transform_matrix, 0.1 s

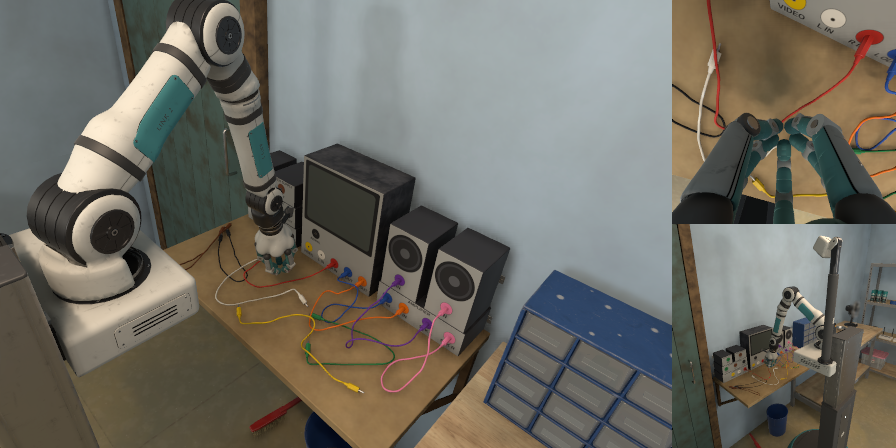R 520 101 82, 23 5 -97, -51 -85 -16, 14, tips 0 -15 146, 14 -5 146, 9 12 146, -9 12 146, -14 -4 146. Base. Camera -96 -623 853, 63 55 -55, 69 -72 7
matrix: 0.830 -0.507 0.231 0.520 -0.531 -0.846 0.050 0.101 0.170 -0.165 -0.972 0.082; gripper: 0.014; thumb: 0.000 -0.015 0.146; index: 0.014 -0.005 0.146; middle: 0.009 0.012 0.146; ring: -0.009 0.012 0.146; little: -0.014 -0.004 0.146
base: 0.000 0.000 0.000

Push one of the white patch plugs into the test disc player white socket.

matrix: 0.815 -0.492 0.306 0.518 -0.536 -0.841 0.074 0.129 0.221 -0.224 -0.949 0.081; gripper: 0.016; thumb: 0.000 -0.016 0.147; index: 0.015 -0.005 0.146; middle: 0.010 0.013 0.146; ring: -0.009 0.013 0.146; little: -0.015 -0.004 0.147
